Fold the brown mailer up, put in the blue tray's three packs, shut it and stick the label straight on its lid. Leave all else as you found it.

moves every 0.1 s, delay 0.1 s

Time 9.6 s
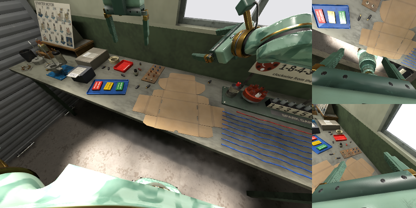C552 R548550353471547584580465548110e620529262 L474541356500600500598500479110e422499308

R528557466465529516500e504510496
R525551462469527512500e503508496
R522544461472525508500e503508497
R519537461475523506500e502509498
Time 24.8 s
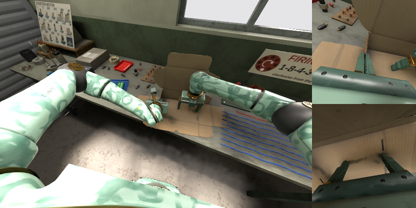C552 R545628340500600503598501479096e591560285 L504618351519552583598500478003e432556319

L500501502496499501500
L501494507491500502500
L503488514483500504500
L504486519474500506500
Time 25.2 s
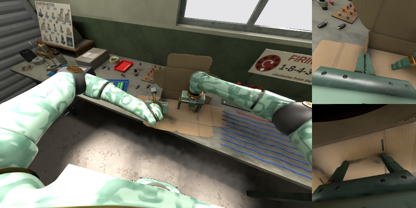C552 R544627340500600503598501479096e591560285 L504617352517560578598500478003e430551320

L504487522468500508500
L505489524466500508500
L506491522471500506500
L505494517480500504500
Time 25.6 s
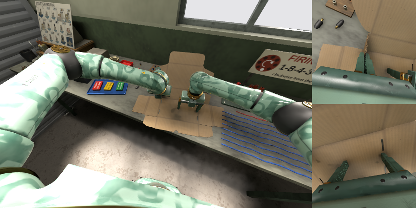C552 R544627340500600503598501479096e591560285 L506612361509590543598500479003e436540322

L504496511488501502527
L502496507495501501500
L502492505
L500490502500500501500
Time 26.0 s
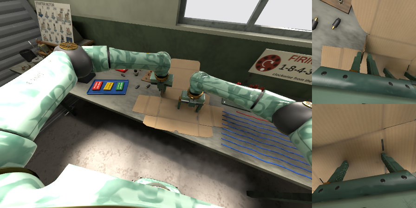C552 R544627339500600503598501479096e591560285 L507610365506596527598500479030e440540322

L498484497500502501513
L493476488500507502500
L487478480500514504508
L482490475501523506500
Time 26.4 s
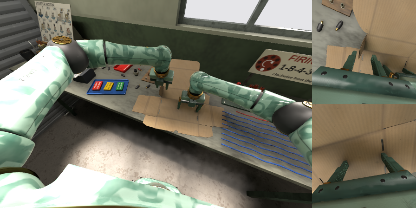C552 R544627340500600503598501479096e591560285 L505601362506596527596502472051e434534321

R501510499 L478501472501529508508
R499510499 L476504471501531509500
R496510499 L477505470501532509505e474498495
R491510499 L480507469500532509500
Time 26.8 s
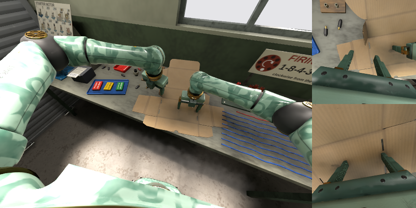C552 R544627339500600503598501479096e591560285 L496600350507596527575513435064e422533320

R486511498 L483510468500532509500
R484511498 L487514467501531509500
R483511497 L490516465501531509500
R483511497 L493518464501531509500
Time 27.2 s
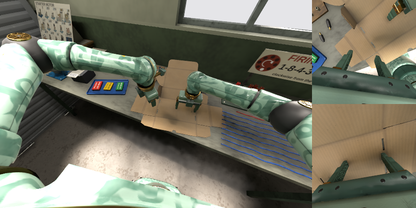C552 R540627339500600504598501478095e588560286 L490605336506597525536522409064e416535318

R483511497 L496519465501530508503
R484511497 L500521467500528507500
R489511497 L509525470500523506500
R495511497 L521530475500516504500
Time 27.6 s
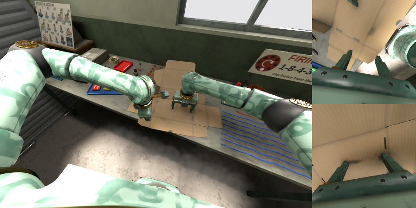C552 R534627339500600504597501478096e585560287 L490615319506597524488524404067e419541319

R499511498 L522531483500509503500
L512527492500504501500
L503521498
L500516501
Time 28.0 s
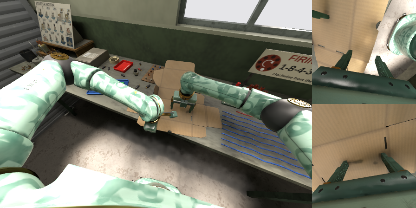C552 R534627339500600503597501478096e584560287 L496625314505597524479524405067e428549320

L500510501
hold
hold
hold
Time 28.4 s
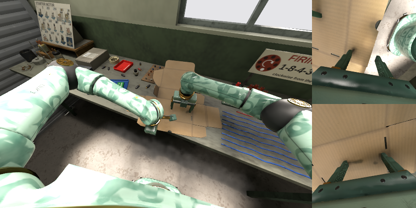C552 R534627339500600503597501478096e584560287 L496629314505597524479524405067e428551320

L506501507500499500497
L512501511500499500496
L510500509
L504499505500500500497
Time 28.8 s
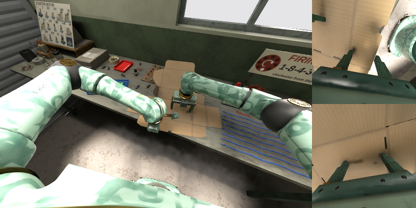C552 R534627339500600503597501478096e584560287 L499629317505597524480524405063e430551320

L500498503
L500496504500500500497
L500492504
L501488506
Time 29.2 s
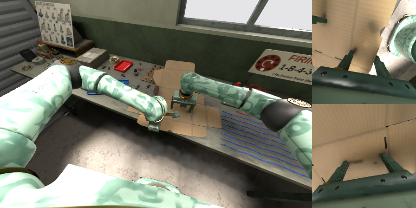C552 R534627339500600504597501477096e584560287 L499627317505597523480523405058e430550320

L502485507
L502483509
L502482511
L503483513
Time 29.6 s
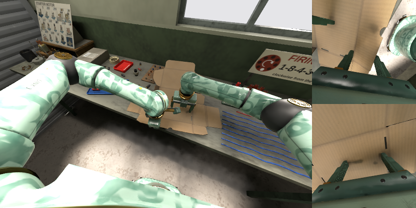C552 R534627339500600504597501477096e585560287 L500621319504597522480523405058e430545321

L503485514
L503487515
L503489516
L503490516
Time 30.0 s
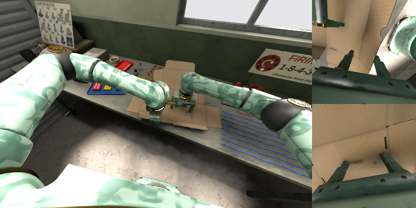C552 R534627339500600504597501477096e585560288 L501615324504597522480523405058e430541321

L502494512
L501498507501500499497
L501500504501500499496
hold
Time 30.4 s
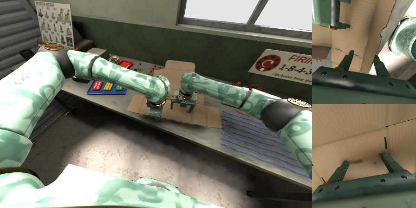C552 R534627339500600504597501477096e585560287 L501613326505597523480523405055e429541321

L500501502501499500497
hold
L500500503501500500497
L500500503
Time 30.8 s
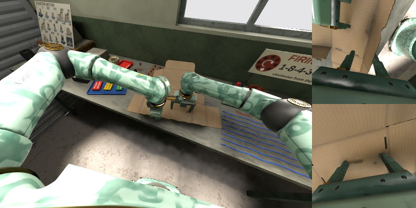C552 R534627339500600504597501477096e584560287 L501613326505597523480524405050e429541321

L500500503500500500497
hold
L500500502501500500497
hold
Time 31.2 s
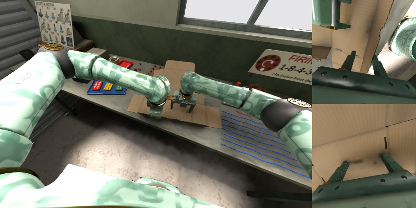C552 R534627339500600504597501477096e584560287 L501613326505597523480524405045e430541321

hold
L500503506498500496500
L500504511497500493500
L501502517496500492500
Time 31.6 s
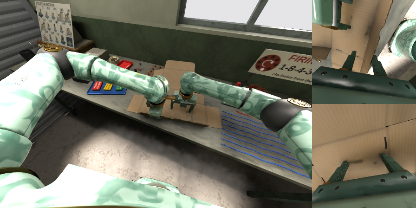C552 R534627339500600504597501477096e584560287 L502614328510597521481522404045e426543321

L502500522496499493500
L502501523497500493500
L502503523498500494500
L502506521498500496500
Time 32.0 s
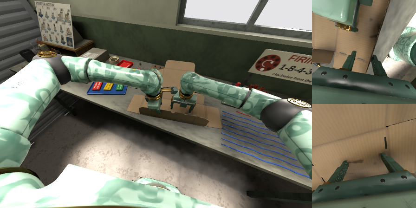C552 R534627339500600504597501477096e584560287 L503614336519597515483519403045e422546319

L502508519498500499500
L502509515
L501509512
L501507509
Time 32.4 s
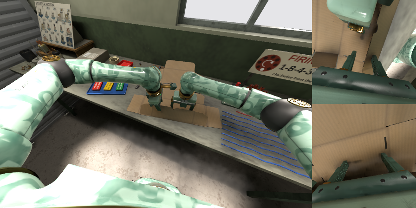C552 R534627339500600504597501477096e584560287 L504618341520597513483516403045e424549319

L500504505
L497498499
L494492494
L491488489501500499500
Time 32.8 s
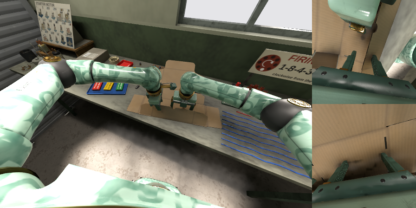C552 R534627339500600504597501477096e584560287 L503616340520597513483516403045e422548319

L490487486500500498500
L489489483500500498500
L489491481500500498500
L488493479499500498500
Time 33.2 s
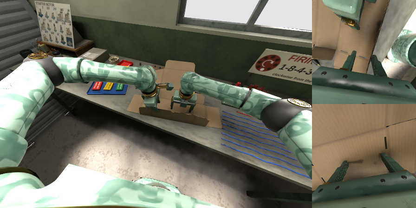C552 R534627339500600504597501477096e584560287 L499611333523596513484517403044e415545318

L486494480499501498500
L480488486498501498500
L473482493496501499477
L466491492492502498500
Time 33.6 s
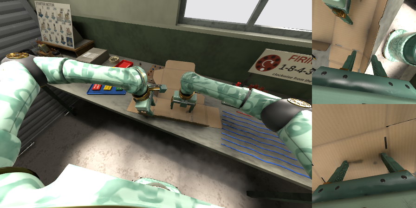C552 R534627339500600504597501477096e584560287 L490606326526596510483515403030e405543314

L461505488488502496470
L458513484486502496500
L461513484487503496500
L477508490492502498500
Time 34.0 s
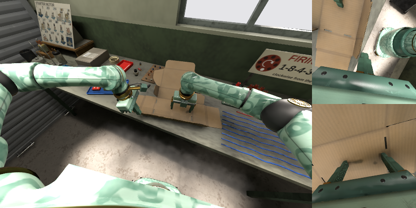C552 R534627339500600504597501477096e585560287 L474610320532594492480499402000e388545302

L492503497
L500501501499500500500
hold
L500500501
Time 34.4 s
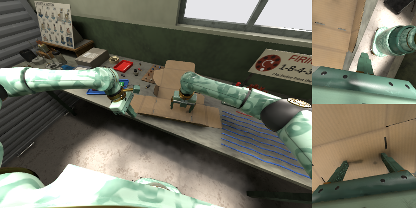C552 R534627339500600504597501477096e585560287 L471610319533594489480496402000e387546301

L501502500
L505514500
L509526500499501501500
L511532500
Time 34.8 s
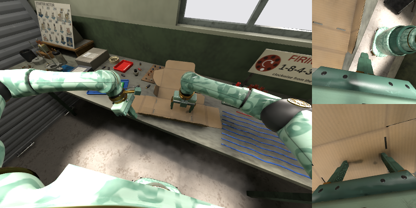C552 R534627339500600504597501477096e585560287 L473616319532594489479495402000e389548303

L510530502500501500500e512513507
L504516512e508504505
L500499524502500500500
L502489531503500501500
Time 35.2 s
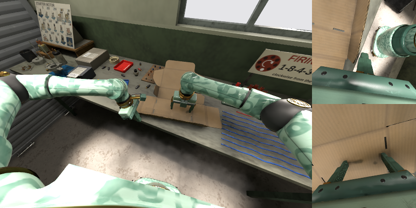C552 R534628339500600504597501477096e584560287 L476623324532594489478496402000e393551305

L508487533503500501500
L518488532503500501500
L525491526503500502500
L529494518
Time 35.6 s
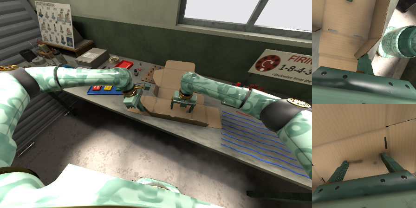C552 R534628339500600504597501477096e584560287 L482618336530595493478499402000e402550311

L529496511501499501500
L526498504
L525499499500500501500
L523501494
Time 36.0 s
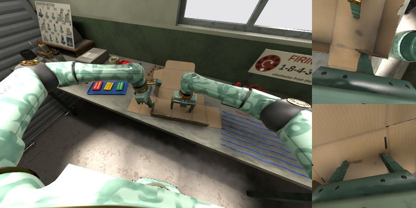C552 R534628339500600504597501477096e584560287 L494617338528596493478499402000e413549316

L521503491
L518504488
L514505486
L509506487
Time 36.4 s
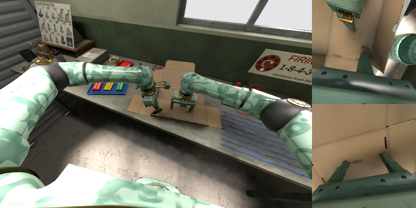C552 R534628339500600504597501477096e584560287 L501619333528596493478500402000e418550318

L504505491
L494499505
L482494519
L466492527
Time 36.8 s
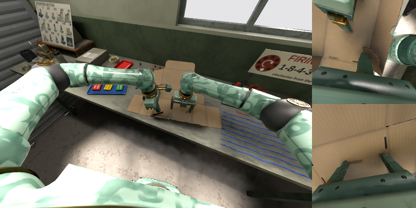C552 R534628339500600504597501477096e584560287 L499618335528596493478500402000e416550317

L455492527500500500517
L453491526500499500500e469491489
L459491524500496500526
L471495519498488502500
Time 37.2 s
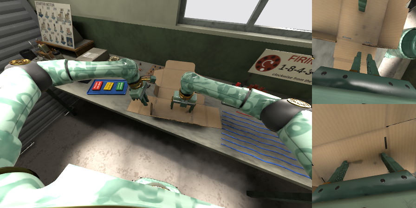C552 R534627339500600504597501477096e585560287 L481614345529596494481500402026e404547313

L481500513496480503507
L488504509495475504500
L490505507495471505506
L491506506495470505500
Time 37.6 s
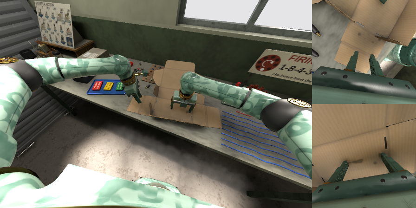C552 R534627339500600504597501477096e584560287 L474615349525597497516493402039e402545312

L492506506495470505507
L491506506495470505500
L491506506495470504507
L492505505495470504500e505493503
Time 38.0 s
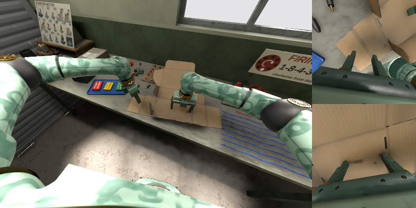C552 R534627339500600504597501477096e584560287 L470617352519598500558489419053e402544312

L492505505494470505506e506492503
L492505505494470504500e507494504
L491506505495471504507
L491506505495471505500
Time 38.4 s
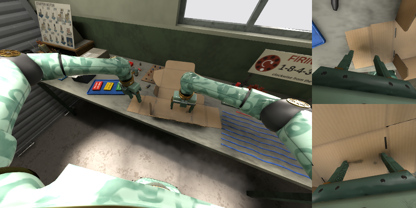C552 R534628339500600504597501477096e584560287 L466620354513599500588489453066e405541314

L492507505495472504500
L495513503497482503500
L498519501
L500518501
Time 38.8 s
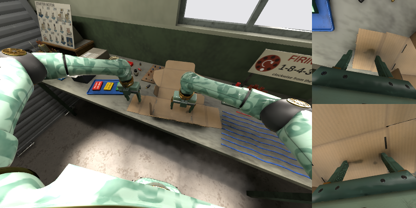C552 R534628339500600504597501477096e584560287 L464625355508600498597492479066e407542315

L500514501
L500507500
L500505500
hold
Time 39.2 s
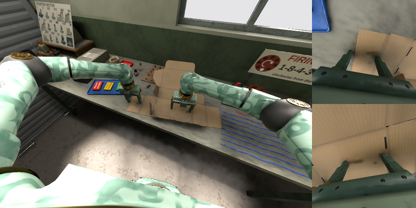C552 R534628339500600504597501477096e584560288 L464628355508600499597492479066e408544315

hold
L501503498499500499497
L502502496
L503501496499500498497
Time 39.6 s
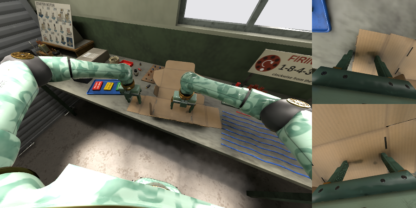C552 R534628339500600504597501477096e584560287 L464628354507600498597493479063e408544315

L503501497
L502501498500499499497
L502501499
L502498499499500499497
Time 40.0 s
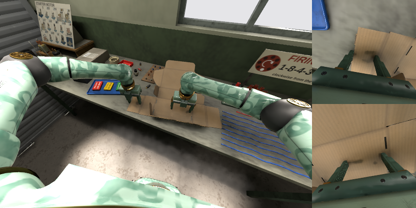C552 R534628339500600503597501477096e585560287 L465628354508600499598492479058e408544315

L503494499
L505490499
L506487499
L507485498499500498500
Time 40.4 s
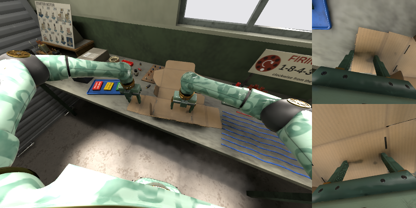C552 R534628339500600503597501477096e585560287 L465624354508600498598492479056e407542315

L509484498499500497500
L511484498499500496500
L512484498499500494500
L512486498499500494500
